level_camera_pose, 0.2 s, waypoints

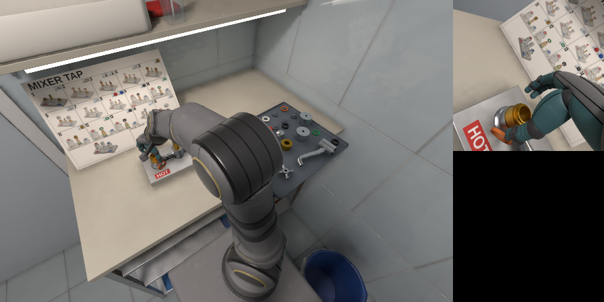R -247 525 426, 0 100 0, -80 0 59, 63, tips 13 1 104, 20 77 105, 5 77 105. Base. Head -34 50. Camera 592, 0 76 64, 100 0 0
R438631356500600500420500559063t500500500i500500500m500500500 B500500500 E500500

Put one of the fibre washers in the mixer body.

R439631356500600500420500559062t500501501m500499500 E499500
